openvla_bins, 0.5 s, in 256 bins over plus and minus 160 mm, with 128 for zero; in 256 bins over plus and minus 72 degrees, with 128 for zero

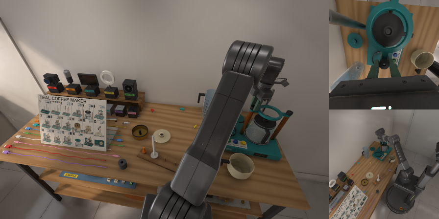R 470 -16 823, 1 77 64, 0 64 -77, 27. Base. Camera 780, 0 -77 -64

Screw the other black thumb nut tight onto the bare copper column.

128 128 128 128 208 196 0 128 128 128
